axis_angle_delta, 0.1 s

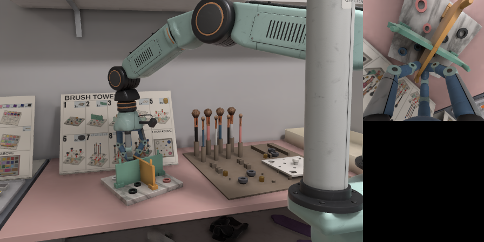R 492 449 81, -3 -4 -100, -40 92 -2, 6, tips 0 -15 147, 8 7 145, -5 7 146. Base. Camera -365 461 369, 96 -20 -20, -21 -98 -2

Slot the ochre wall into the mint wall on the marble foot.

position: 0.0 0.0 -0.1; gripper: 1.8; thumb: 0.0 -0.6 -0.1; index: 0.6 0.2 0.0; middle: -0.8 0.3 -0.1
base: 0.0 0.0 0.0
